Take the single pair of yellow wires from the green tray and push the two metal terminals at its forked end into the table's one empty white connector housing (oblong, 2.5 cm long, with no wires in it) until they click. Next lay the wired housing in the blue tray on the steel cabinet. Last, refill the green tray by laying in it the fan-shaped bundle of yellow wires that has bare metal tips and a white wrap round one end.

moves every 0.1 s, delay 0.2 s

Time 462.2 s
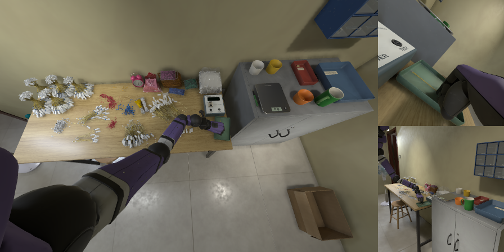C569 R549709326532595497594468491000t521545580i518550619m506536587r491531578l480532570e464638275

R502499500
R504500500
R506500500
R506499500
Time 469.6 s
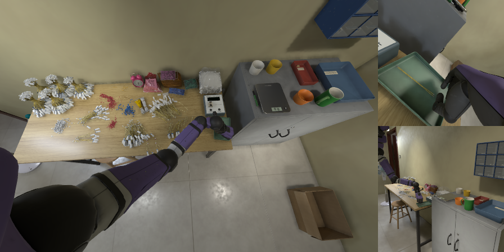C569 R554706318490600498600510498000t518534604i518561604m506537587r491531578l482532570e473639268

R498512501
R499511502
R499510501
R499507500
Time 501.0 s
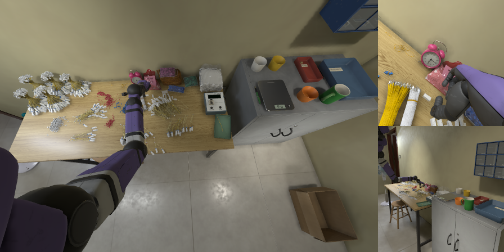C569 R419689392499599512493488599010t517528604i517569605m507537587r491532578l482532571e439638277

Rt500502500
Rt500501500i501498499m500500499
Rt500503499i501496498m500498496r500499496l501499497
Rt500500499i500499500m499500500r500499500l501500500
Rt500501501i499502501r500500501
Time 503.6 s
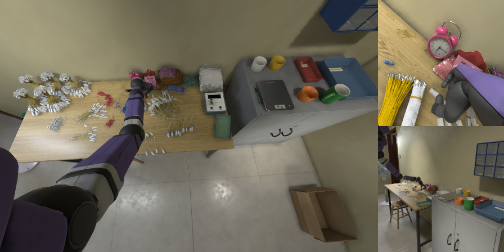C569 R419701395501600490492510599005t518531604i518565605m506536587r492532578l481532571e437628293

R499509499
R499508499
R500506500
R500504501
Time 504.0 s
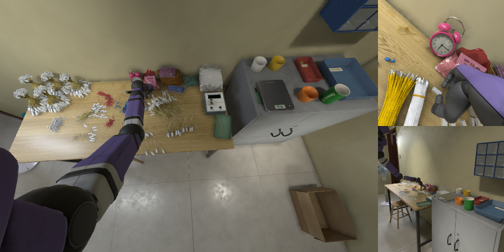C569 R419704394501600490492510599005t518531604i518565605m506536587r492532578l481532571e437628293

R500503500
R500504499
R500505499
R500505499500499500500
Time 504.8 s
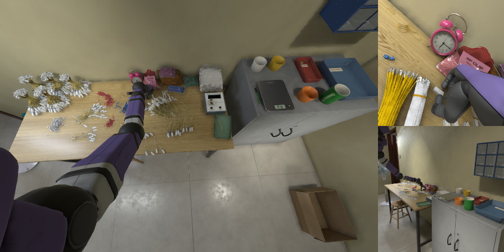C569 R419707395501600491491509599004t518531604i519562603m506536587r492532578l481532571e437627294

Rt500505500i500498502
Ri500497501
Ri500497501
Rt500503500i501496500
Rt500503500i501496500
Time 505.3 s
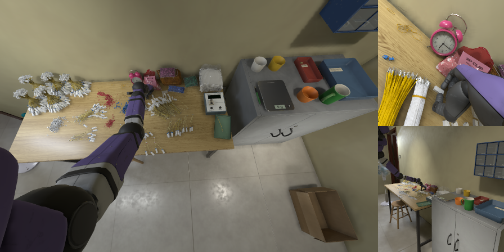C569 R419706395500600492491508599000t518535604i519559603m506536587r492532578l481532571e437627294

Rt500500499i500499500m500500499r500500499l501500499
Rt500500498m500498496r500499496l501499497
Rl501499496
Rt500503499i500498500m500498496r500499496l501499496
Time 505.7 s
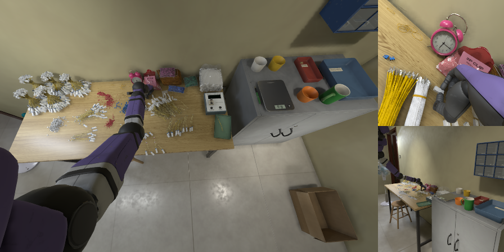C569 R419707395501600491491509599000t517535604i519557603m506536586r492532578l482532570e437627294

R500503497m500499496r500499496l501500497
Rr500499496l501500498
Rm500499497
hold
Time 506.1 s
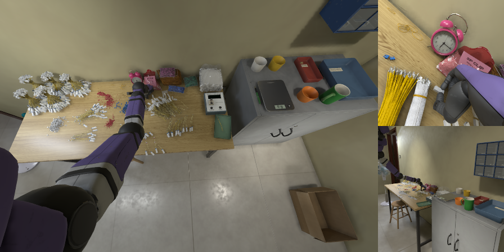C569 R419707395501600491491509599000t517536604i519557603m507534581r492530573l482531565e437627294

hold
R500502498
R500499499
R500497499
R500494499
R500491499
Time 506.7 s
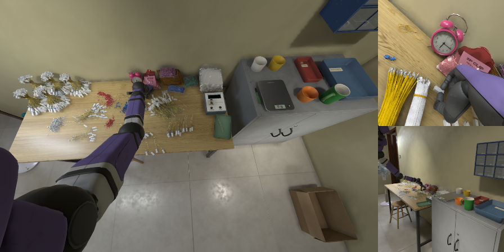C569 R419706395501600491491509599000t517536604i519558604m507533579r492530572l482531564e437627294

R500489498
R501488496
R501488495
R500492497
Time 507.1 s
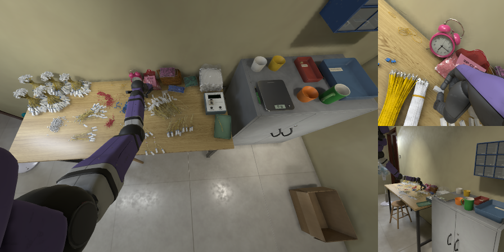C569 R419703394501600491491509599000t517537604i519558604m507533579r492530572l482531564e437628292

hold
hold
hold
R502490494504501500500
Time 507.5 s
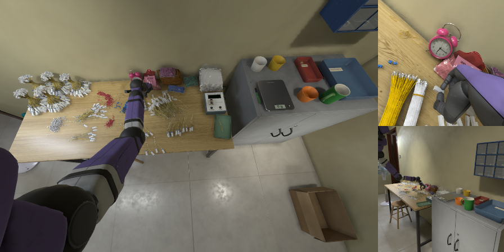C569 R419700393501600491491509599000t517537604i519558604m507533579r492530572l482531564e437630290

R504480488508502500500
R505475483510503501500
R508476484510504501500
R522481487508507500500
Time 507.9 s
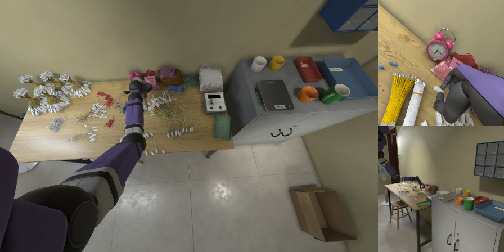C569 R420695390501600498493503600000t517537604i519558604m507533579r492530572l482531564e438634285

R537489485506510499500
R547493486505512499500
R548493486504513499500
R547494486504513499500
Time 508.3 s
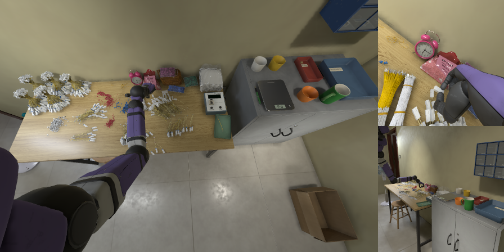C569 R430688385501600508504492600000t517537604i519558604m507533579r492530572l482531564e440641272

R547494487504512499500
R548494487504512499500
R547494487504513499500
R546493487504513499500
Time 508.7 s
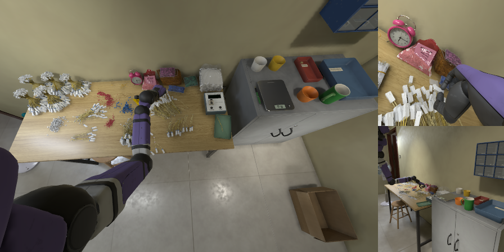C569 R449685379504599514520486597000t517537604i519558604m507533579r492530572l482531564e444644264

R546495485504513499500
R546496481502514499500
R545499475500515500500t501500499i501497498r500500498l501500500
R543500472499515500500
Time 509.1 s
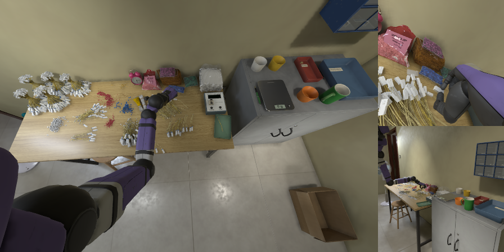C569 R468683374507598518537480591000t517537604i519558604m507533579r492530572l482531564e447645258

R544501470499516501500
R544500471499516501500
R544500471499516500500
R544500471499515500500
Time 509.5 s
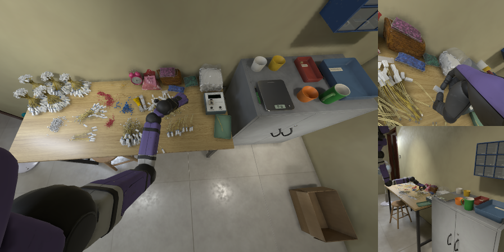C569 R486683362510598516556482581000t518536604i520557603m507533579r492530571l483531564e448646254

R544500471499515500500
R544501471498516501500
R544500471498516500500
R544500471499516500500
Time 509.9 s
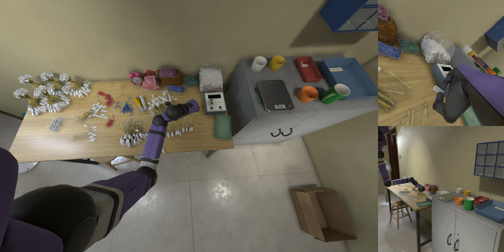C569 R503683350512599512572483567000t519536604i520557603m507533579r492530571l483531564e450647251

R544501471499515500500
R540504472496515502500
R537506474494515503500
R535507475492514503500
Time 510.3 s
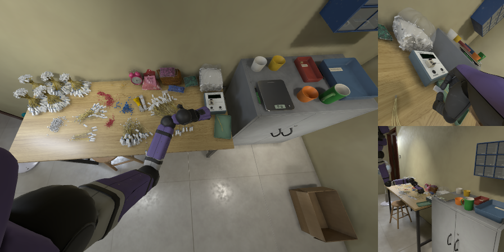C569 R521683338513599508585485551000t519536604i520557603m507533579r492530571l483531564e452647252

R535508474492514503500
R535508474492514503500
R535509475492514503500
R535509474492514504500
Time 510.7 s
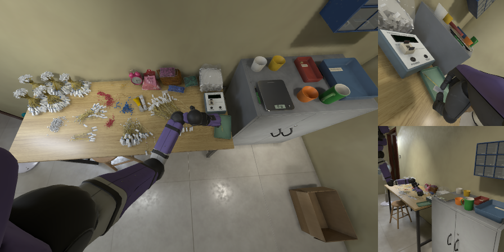C569 R535686327508600496594493534000t519536604i520557603m507533579r492530571l483531564e458645259

R534509475493513504500
R528511481495509504500
R519515488497504504500
R514517492499501504500
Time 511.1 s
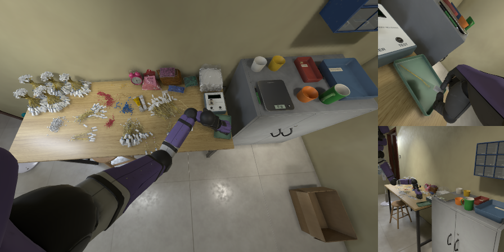C569 R548690317501599485599501516000t519536604i520557603m507533579r492530571l483531564e466641267

R512517493500500503500
R509513495
R504510498
R501508500
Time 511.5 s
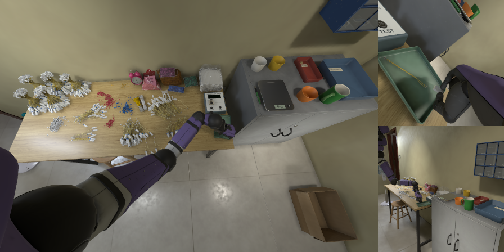C569 R554696313496599484599507514000t519536604i520557603m507533579r492530571l483531564e471639268

R501507500500500500500
R501507500
R501507501
R500505500
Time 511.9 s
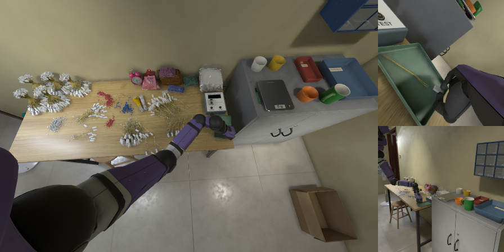C569 R555699313496599484599507514000t519536604i520557603m507533579r492530571l483531564e471639267

hold
hold
hold
R500501501499499501500
R500503502498499501500
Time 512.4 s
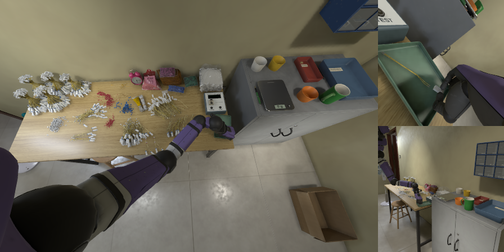C569 R555701313496599484599507514000t519536604i520557603m507533579r492530571l483531564e471639267

R500504503498498501500
R500505502498498501500
R500504501
hold
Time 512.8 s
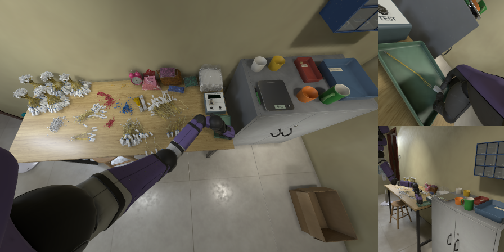C569 R554702314495598482598508516000t519536604i520557603m507533579r492530571l483531564e472639268

R500501501
R500501501
R500501501
hold
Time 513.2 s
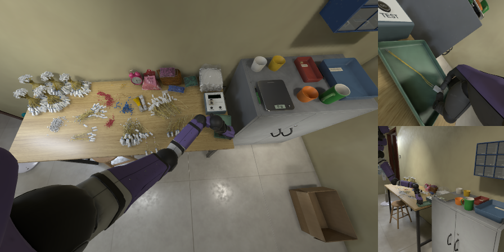C569 R555703314494598481598509517000t519536604i520557603m507533579r492530571l483531564e472639268

hold
R500501500
hold
hold
R500500501
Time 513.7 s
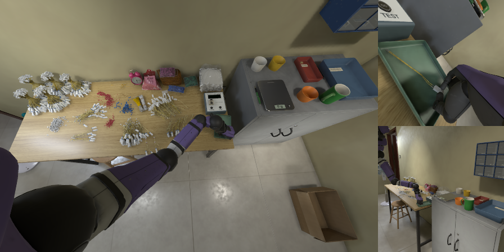C569 R555704314494598481598509517000t519536604i520557603m507533579r492530571l483531564e472638269

hold
hold
R500500501
hold
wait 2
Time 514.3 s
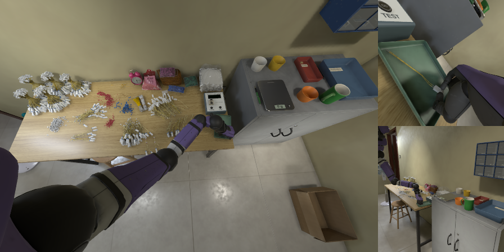C569 R555704315494598481598509517000t519536604i520557603m507533579r492530571l483531564e472638269

hold
R499500500
hold
hold
R500500501
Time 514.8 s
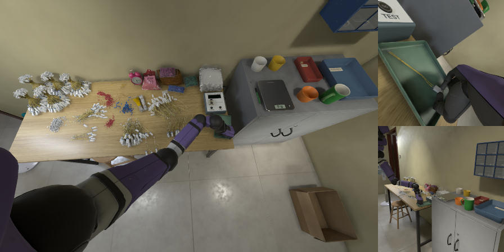C569 R554704315494598481598509517000t519536604i520557603m507533579r492530571l483531564e472638269

hold
hold
hold
R500500501
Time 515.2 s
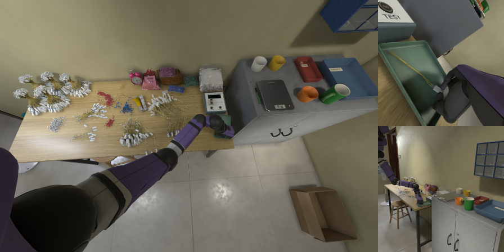C569 R554704315494598481598509517000t519536604i520557603m507533579r492530571l483531564e472638269

hold
hold
hold
R499500500498503500500
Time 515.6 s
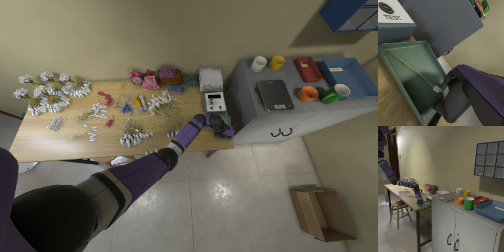C569 R554704315494598481598509517000t519536604i520557603m507533579r492530571l483531564e472638269

R499500500497505500500
R499499502496506500500
R499500501496506500500
R499500501496506500500
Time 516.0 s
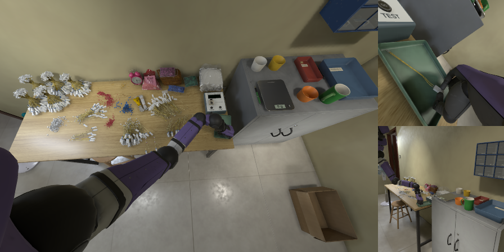C569 R554704315494598479599509513000t519536604i520557603m507533579r492530571l483531564e473637271

R499499501496506500500
R499499501495506500500
R499499502496505500500
R499500502497503500500
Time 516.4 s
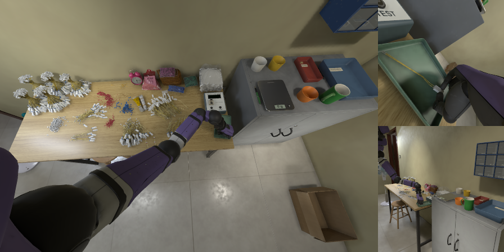C569 R554703315492596474599509505000t519536604i520557603m507533579r492530571l483531564e476633277

hold
R500500501
hold
hold
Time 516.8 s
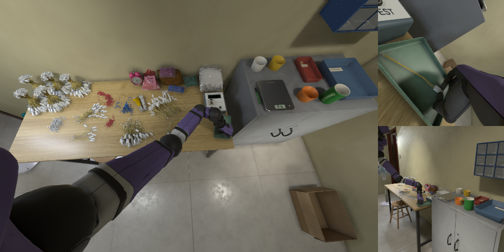C569 R553703316491595471600509499000t519536604i520557603m507533579r492530571l483531564e477630282

hold
hold
R500501501501500500500
R500501501502500500500
R500501501502500500500
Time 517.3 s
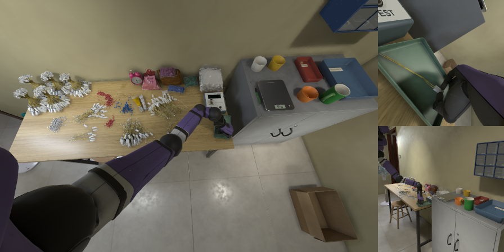C569 R553703316491595471600509499000t519536604i520557603m507533579r492530571l483531564e477630282

R500500501502500501500
hold
R500500501501500500500
hold
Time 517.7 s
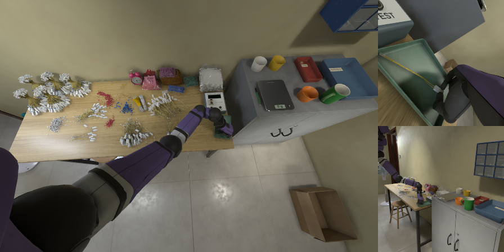C569 R553703317490596473599510500000t519536604i520557603m507533579r492530571l483531564e477631281

hold
hold
R500500500500498500500
R500500500499496500500
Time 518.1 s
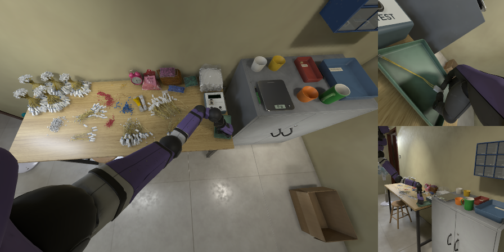C569 R553704317491596474600510500000t519536604i520557603m507533579r492530571l483531564e477631281

R500500499499495500500
R501499500499494500500
R501500500499494500500
R500500500499495500500
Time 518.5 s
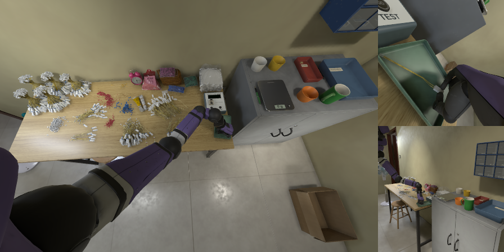C569 R553703317492596473599510505000t519536604i520557603m507533579r492530571l483531564e476632280

R500500500499495499500
R500499500499494499500
R501500500499494500500t499501500
R501500500499495500500
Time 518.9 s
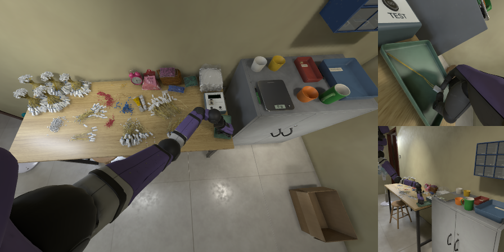C569 R554703317495595471599509512000t519536604i520557603m507533579r492530571l483531564e475633278

R501500500500497500500
hold
hold
hold
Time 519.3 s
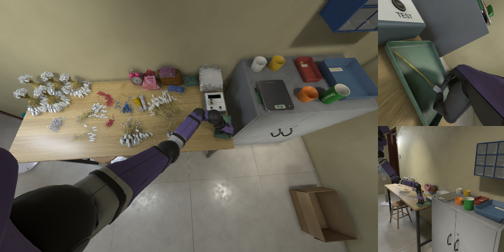C569 R554703317496595470598510518000t518536605i520557603m507533579r492530571l483531564e475634276

hold
R498499500499500500500
R497499500498500501500
R496499500497500501500
